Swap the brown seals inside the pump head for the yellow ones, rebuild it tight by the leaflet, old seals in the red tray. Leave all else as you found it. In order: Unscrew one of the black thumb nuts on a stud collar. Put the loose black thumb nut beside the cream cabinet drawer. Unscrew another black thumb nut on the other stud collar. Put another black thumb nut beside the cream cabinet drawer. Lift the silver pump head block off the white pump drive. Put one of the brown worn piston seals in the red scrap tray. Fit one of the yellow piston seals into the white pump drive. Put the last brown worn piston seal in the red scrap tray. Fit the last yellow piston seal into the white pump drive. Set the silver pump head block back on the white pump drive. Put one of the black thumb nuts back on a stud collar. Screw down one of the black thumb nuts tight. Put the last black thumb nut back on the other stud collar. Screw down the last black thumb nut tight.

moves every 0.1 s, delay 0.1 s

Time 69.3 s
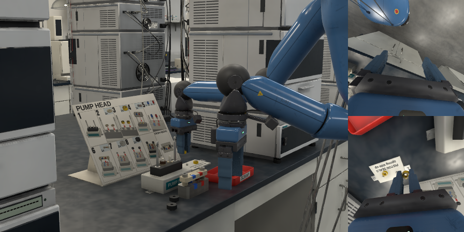C510 R509607665500600500434500425019e579537628 L534582503500600500464500407094e611548504

R476487468500454500500
R477487468499454500500
R477487468499454500500
R477487468500453500500
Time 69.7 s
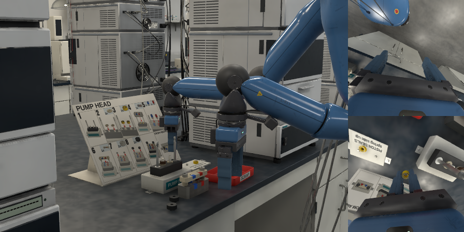C510 R499601651500600500500500400019e574535623 L534582504500600500464500407094e611548504

R478487467500454500500
R481487465500455500500
R488488464500457500500
R507492467500471500500
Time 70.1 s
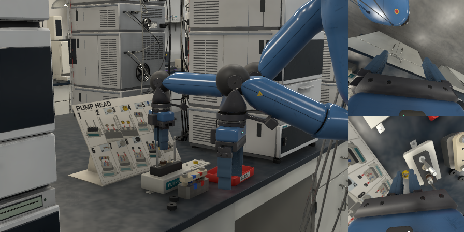C510 R490596638500600500558500418019e567531618 L534582503500600500464500407094e611548504

R524496472500487500500
R524502482
R514506491
R506510497499500500500
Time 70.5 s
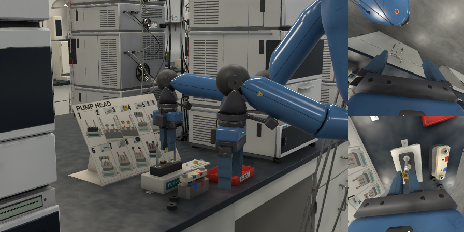C510 R497595625500600501578500437019e575538612 L535582503500600500464500407094e611548504

R501512500
R500512501
R500510500
R501506500
